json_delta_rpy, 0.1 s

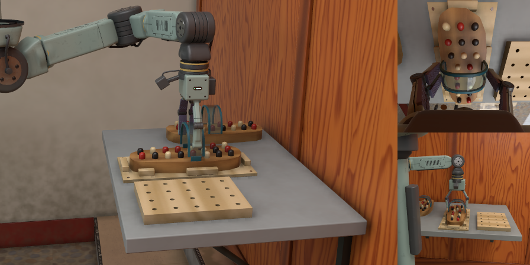R 672 -179 76, 0 -1 -100, 6 -100 1, 94. Camera 483 -1427 465, 15 95 -29, 99 -15 3

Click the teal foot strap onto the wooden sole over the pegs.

{"arm": {"position": {"x": 0.1, "y": 0.0, "z": -4.1}, "grip": 0.70}}
